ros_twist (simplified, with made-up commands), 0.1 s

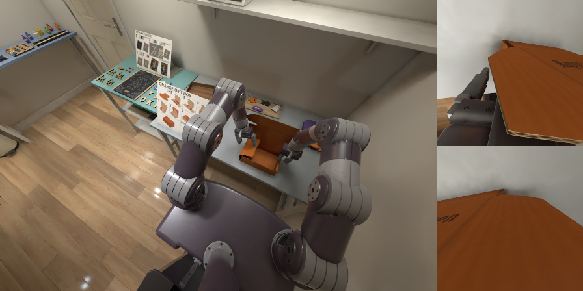R 504 -116 87, 0 1 -100, 5 -100 -1, 35. L 496 116 97, 0 -35 -94, 3 -93 35, 86. Base. Camera 0 34 857, 45 25 -86, 49 -87 0

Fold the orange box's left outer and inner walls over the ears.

right_twist: {linear: {x: 0.000, y: 0.000, z: 0.000}, angular: {x: 0.00, y: 0.00, z: 0.00}}
right_gripper: {position: 0.036}
left_twist: {linear: {x: 0.003, y: -0.053, z: -0.077}, angular: {x: 0.61, y: 0.07, z: 0.00}}
left_gripper: {position: 0.072}
cmd_vel: {linear: {x: 0.000, y: 0.000}, angular: {z: 0.00}}
